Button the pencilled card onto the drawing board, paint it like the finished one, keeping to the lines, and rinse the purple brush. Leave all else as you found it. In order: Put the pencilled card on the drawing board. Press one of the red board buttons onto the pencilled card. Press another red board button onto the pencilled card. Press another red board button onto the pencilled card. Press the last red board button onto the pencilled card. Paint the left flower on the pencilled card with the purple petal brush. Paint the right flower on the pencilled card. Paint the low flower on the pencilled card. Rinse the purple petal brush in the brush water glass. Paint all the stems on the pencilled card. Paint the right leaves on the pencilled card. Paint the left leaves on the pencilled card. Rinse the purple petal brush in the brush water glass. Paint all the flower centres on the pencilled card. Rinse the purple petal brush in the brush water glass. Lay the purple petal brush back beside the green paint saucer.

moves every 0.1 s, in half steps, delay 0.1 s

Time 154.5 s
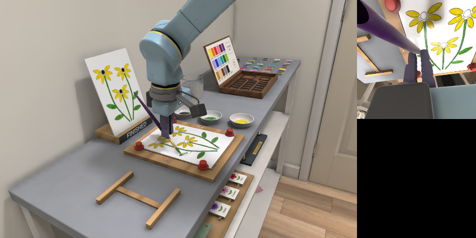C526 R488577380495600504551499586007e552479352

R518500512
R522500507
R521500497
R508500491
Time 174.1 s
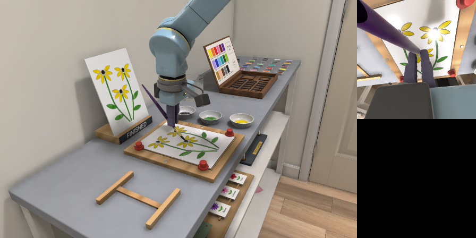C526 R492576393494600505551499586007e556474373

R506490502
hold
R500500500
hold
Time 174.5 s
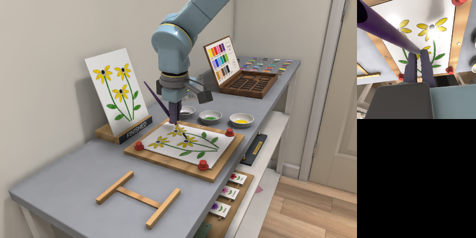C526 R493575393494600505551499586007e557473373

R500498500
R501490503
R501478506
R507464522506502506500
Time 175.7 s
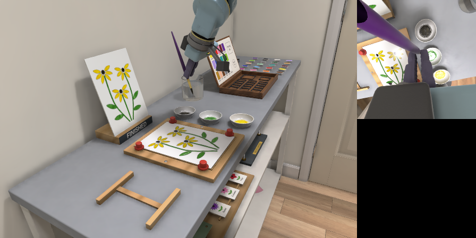C526 R503554427465588531559496580007e574458378

R538480610523508531500
R538486610523506531500
R539494606520504527500
R533504593515504521500
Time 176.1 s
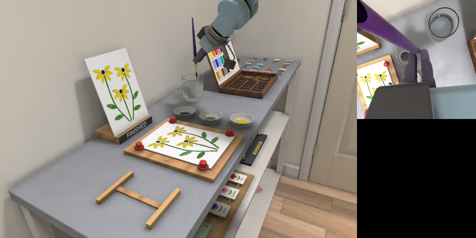C526 R512550454447570547564498576007e582456392

R528510575509502515500
R518512550505502508500
R510510525502500504500
R501506506
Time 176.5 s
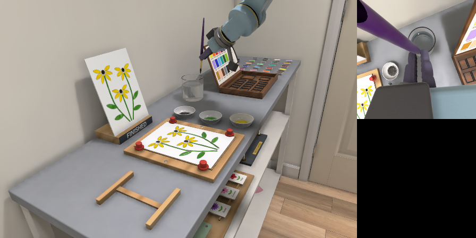C526 R516552465442564551566499575007e584459401

hold
hold
hold
R489502514
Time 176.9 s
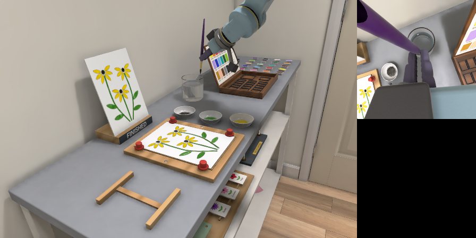C526 R516553466442564551565499576007e584459402

R475504527
R468514534
R468524531
R477542521
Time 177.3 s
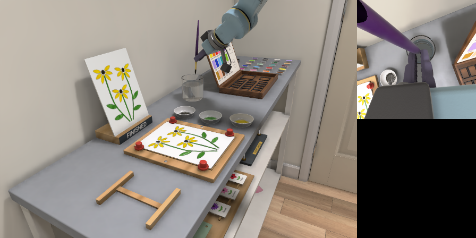C526 R511555471442564551565500576007e582463405

R490554508
R497548501
R496538500
R485528497
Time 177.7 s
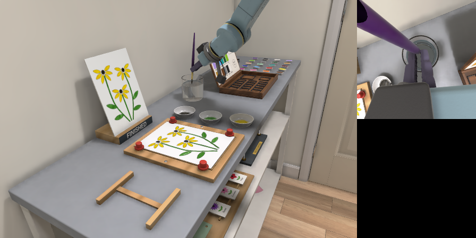C526 R508565473442564551565499576007e577470410

R476524494
R498512484
R526504481
R538498503
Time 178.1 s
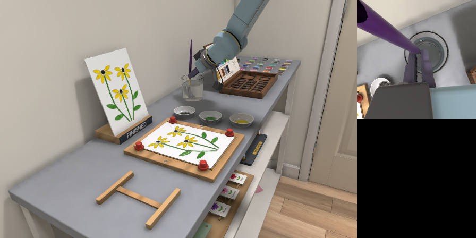C526 R507569471442564551565499576007e573473409

R526500529
R498500537
R471500526
R463502498
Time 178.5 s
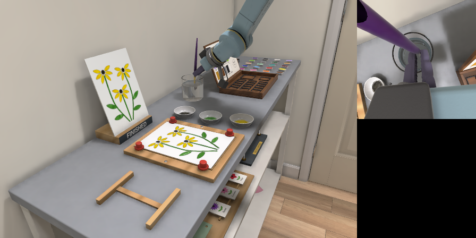C526 R510569476442564551565500576007e576473413

R474500471
R502498461
R527500472
R537500505
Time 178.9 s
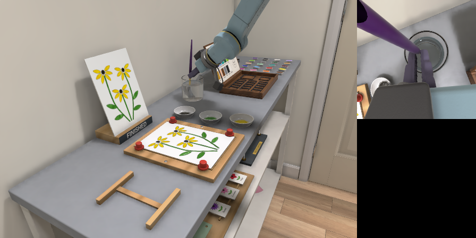C526 R507569471442564551565499576007e573473409

R528500530
R498500537
R471500526
R463500498
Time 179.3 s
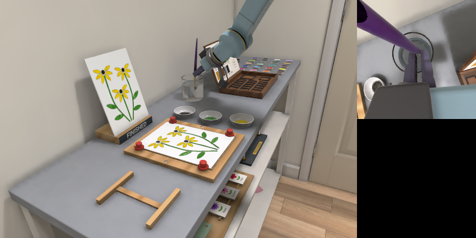C526 R508569476442564551565499576007e576474413

R472500470
R501498462
R529500474
R538500503
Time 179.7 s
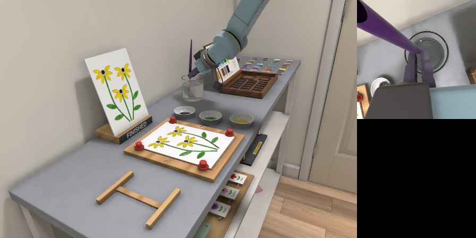C526 R507569471442564551565499576007e573473409

R526500529
R498500537
R473500528
R463500498
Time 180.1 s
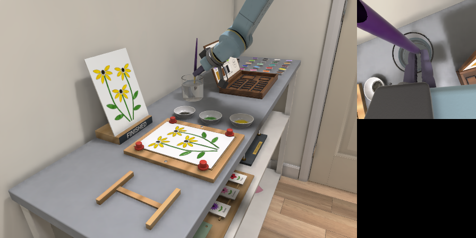C526 R508569476442564551565499576007e576474413

R474500471
R501498462
R529500474
R538500503
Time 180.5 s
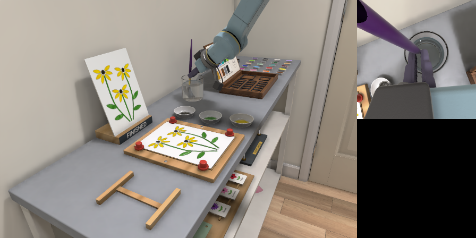C526 R507569471442564551565499576007e573473409

R526500529
R498500537
R473500528
R463502498
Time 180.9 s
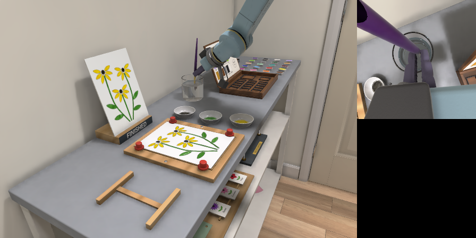C526 R510569476442564551565500576007e576473413

R472500470
R501498462
R529500474
R538500503
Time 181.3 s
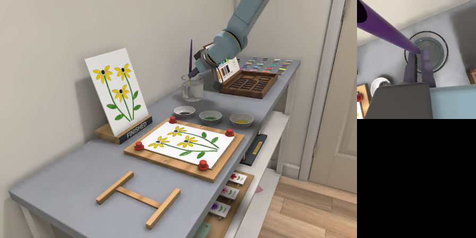C526 R507569471442564551565499576007e573473409

R526500529
R497500538
R471500526
R463500498
